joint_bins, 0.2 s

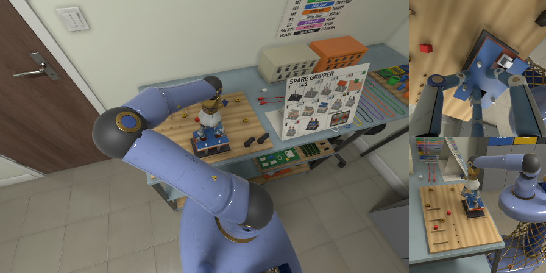R joints -63 56 -85 126 64 67 124, 417 -2 103, 1 0 -100, -100 0 -1, 34, tips 0 -23 145, 23 12 147, -24 12 146. Torso joints 518. Base. Head -15 57. Camera 7 133 729, 52 -14 -84, -27 -96 0

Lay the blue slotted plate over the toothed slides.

128 128 128 128 128 128 128 36 128 110 138 148 140 145 109 139 144 128 128 128 128 128 128
